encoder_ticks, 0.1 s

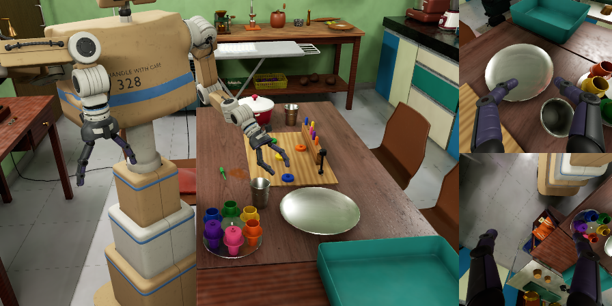R joints 116 43 -101 128 -84 19 85, 309 -269 361, 0 0 -100, 0 100 0, 126, tips 0 -74 146, 0 74 147. L joints -22 20 -10 121 7 -44 109, 391 308 164, 79 1 -61, 2 -100 1, 61, tips 0 40 146, 0 -38 147. Torso joints 615. Base. Camera 1178 -628 882, -65 59 -48, 68 74 -2
3371,2540,899,3510,1095,2266,3010,126,0,-74,146,0,74,147,1795,2280,1938,3420,2122,1543,3283,61,0,40,146,0,-38,147,615,0,0,2048

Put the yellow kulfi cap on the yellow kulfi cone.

3371,2539,899,3510,1095,2265,3010,126,0,-74,146,0,74,147,1742,2267,1979,3413,2193,1572,3275,62,0,40,146,0,-39,147,615,0,0,2048
